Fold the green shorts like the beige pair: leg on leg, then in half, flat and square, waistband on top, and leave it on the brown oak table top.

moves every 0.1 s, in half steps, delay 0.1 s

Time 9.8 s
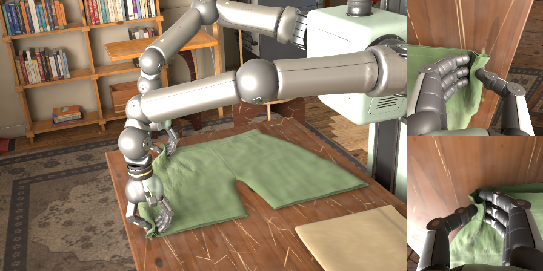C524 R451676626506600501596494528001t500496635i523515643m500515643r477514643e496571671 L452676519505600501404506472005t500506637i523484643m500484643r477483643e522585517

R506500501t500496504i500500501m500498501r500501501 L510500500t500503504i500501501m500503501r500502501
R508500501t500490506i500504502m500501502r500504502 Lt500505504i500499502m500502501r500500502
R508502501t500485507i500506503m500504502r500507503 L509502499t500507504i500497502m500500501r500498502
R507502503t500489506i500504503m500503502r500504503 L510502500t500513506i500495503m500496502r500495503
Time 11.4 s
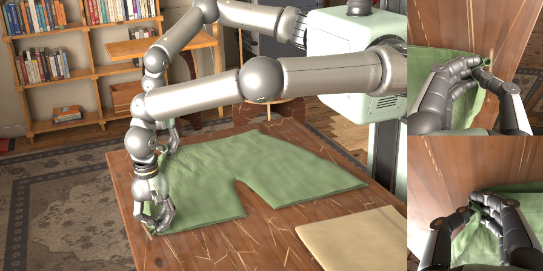C524 R455675626505600501596495528001t500494641i523502642m500513645r477505643e497571674 L456676520505600501404505472000t500504640i523499641m500487645r477497642e524581510

Rr500492497
Rm500484495 Lt500483490m500516495
Rt500519488 Li500503499
Ri500498499 Lr500505498
Rr500492497
Rt500520488 Li500503499
Ri500498499 Lt500482489m500517494r500506498
hold
L506502498i500504498
R504498502i500498499m500483494 L506492498
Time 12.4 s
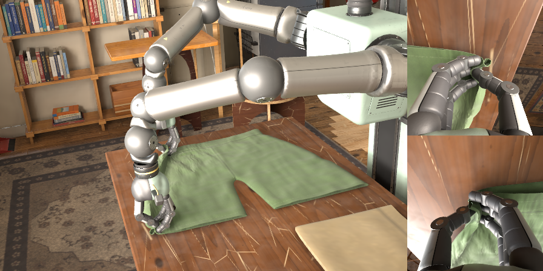C524 R455675626505600501596495528001t500495641i523499641m500514645r477504644e497571674 L456676520505600501404505472000t500503640i523500642m500486646r477498643e524581510

R503492500 L506478498
R503488500r500492496 L506466498
R503482500t500519488r500491496 L507460500t500484490m500520493r500506497
R503480500500500503500i500498500m500481493 L510458500i500502500
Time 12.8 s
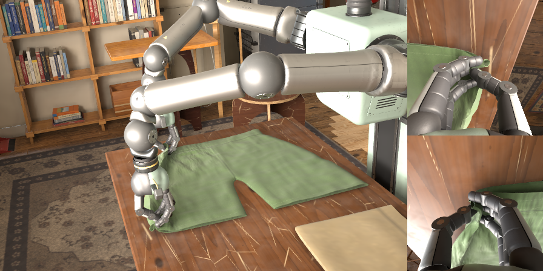C524 R455673627505600501596494528000t500497641i523498641m500515647r477504644e498570675 L456671520505600501404505472000t500499639i523503640m500485647r477499643e524579509

R503480500 L510454500
R506478501t500518489 L513452501500500503500i500502500m500521491r500507497
R504476499r500491496 L514450499t500487492m500522491e512458489
R504476499 L518448502
